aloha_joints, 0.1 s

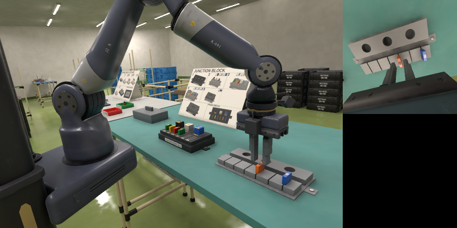R joints 72 47 81 0 52 -48, 214 -471 910, 0 0 -100, -40 -92 0, 21. Torso joints 535. Base. Camera -303 -529 1173, 83 50 -25, 50 -86 -9
[1.254, 0.816, 1.407, -0.001, 0.915, -0.843, 0.19, 0.535, 0.000, 0.000, 0.000]

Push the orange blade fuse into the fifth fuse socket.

[1.254, 0.842, 1.412, -0.001, 0.882, -0.842, 0.19, 0.535, 0.000, 0.000, 0.000]
